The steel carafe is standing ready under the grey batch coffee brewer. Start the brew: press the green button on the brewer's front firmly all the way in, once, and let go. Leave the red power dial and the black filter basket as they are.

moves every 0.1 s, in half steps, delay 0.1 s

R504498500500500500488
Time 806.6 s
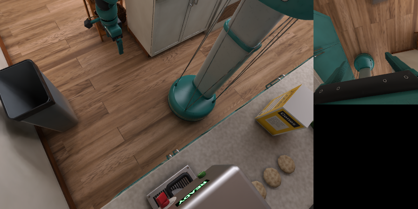C569 R462661389500600500445500584110e494604432

R502496485497496502500
R502496461493490507476e500516481
R503492432489484512500
R506490407482478513463
R510490395481474514500
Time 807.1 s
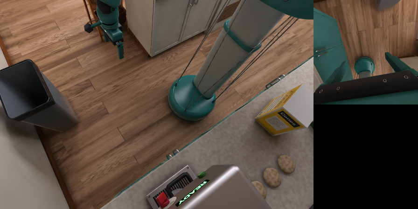C569 R462660376494599491436503577110e496605426

R513486388479472515460
R520484389479472515463
R526480390479474515472
R533478390478474514500
R536476391475474513488
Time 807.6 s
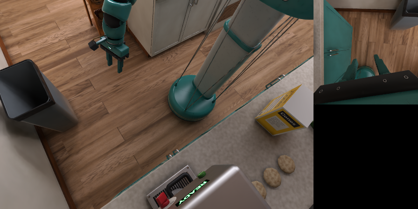C569 R467656347487595471419506558048e500606413

R540476395477474512500
R543474395477474512488
R551472397477474512500
R554470401476476510488
R558468405476476510500
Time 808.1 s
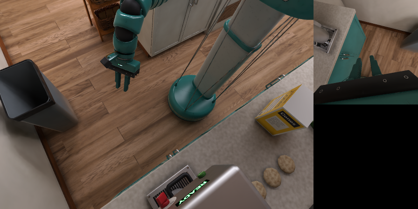C569 R479649320487586450407507536012e506607402

R561468405476476510488
R565466408478474509500
R570464412478474509500
R574462414476476508500
R577464419475476506500
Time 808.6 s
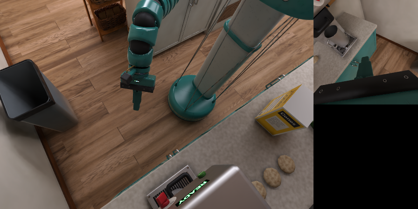C569 R496641296495573432401505513000e513609391

R581462421475476506500
R584462427477476505500
R582464435480478505500
R574468445480482505500
R561474457483486503500
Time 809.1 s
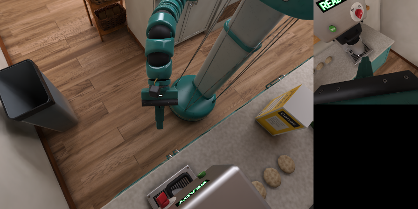C569 R516632278507559420400501492000e520612382

R546482471489488502500
R527488483494492501500
R513494494
R504498500497500499500
Re505522492
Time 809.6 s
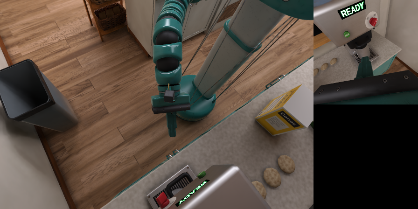C569 R522629274512554417401500486000e522613379

hold
R504500500
hold
R509496492
R517494475
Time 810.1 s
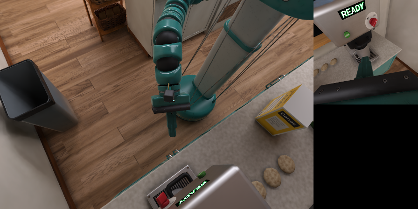C569 R522629273512554417401500486000e523615378

R529492456
R540492442
R544492435501502502500
R548490433
R544490438e551488438
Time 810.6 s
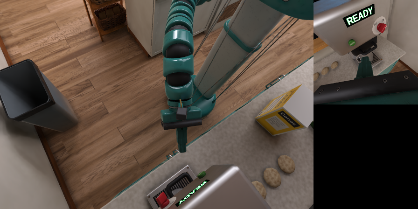C569 R531627258512555417401500486000e532605365

R535492447
R527498460
R521494470
R518500479500502500500
R514498482
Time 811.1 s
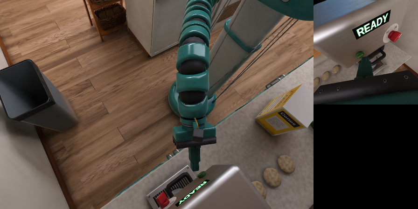C569 R538627248512555417401500486000e541601356

R512496485
R511498488
R508500495e525508487
hold
hold
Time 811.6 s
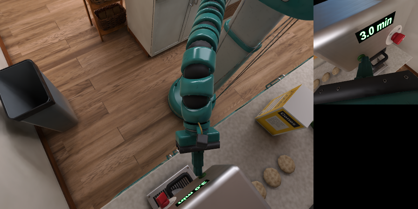C569 R539626246511555417401500487000e548601352

hold
R498500504e483524506
R495500515e466548514
R490502525e466554517
R480498543e459554525
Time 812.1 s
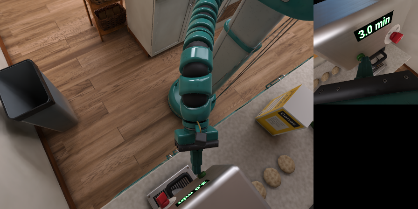C569 R538626248511555417401500487000e543608353

R466500563500500500540
R458498576499500498540
R456502577499498498540
R457504571500498500540
R461502567500498500540
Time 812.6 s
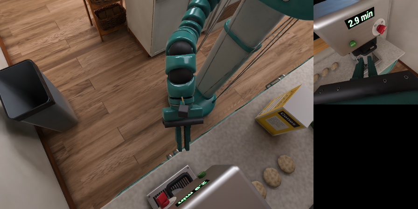C569 R527626266510554416401499488033e533624363

R472500553502498499540e463514535
R481500538502498499540e470504528
R489502521502498499538
hold
hold
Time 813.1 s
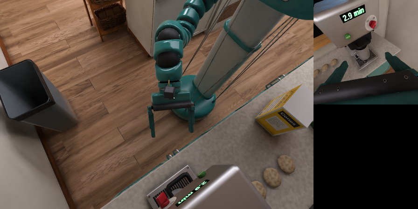C569 R521627275511554417401500487110e528627369

R503498501
R502498503
hold
hold
R506498501
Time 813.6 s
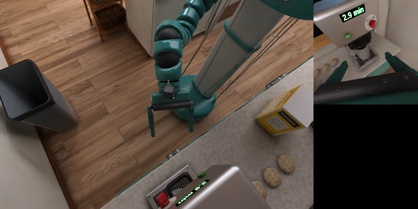C569 R521627275511554417401500487110e528627369

hold
hold
hold
hold
hold
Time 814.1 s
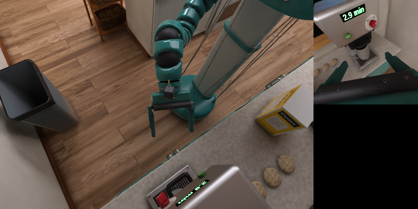C569 R522626275511554417401500487110e528627369

hold
hold
hold
hold
hold
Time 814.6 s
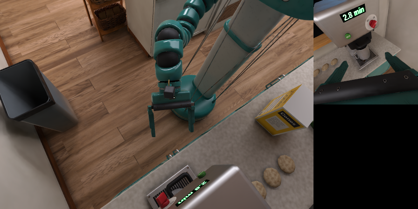C569 R522626275511554417401500487110e528627369

R503498501
hold
hold
hold
hold
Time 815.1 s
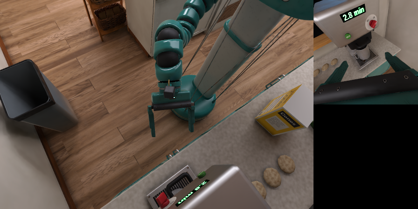C569 R522626275511554417401500487110e528627369

done
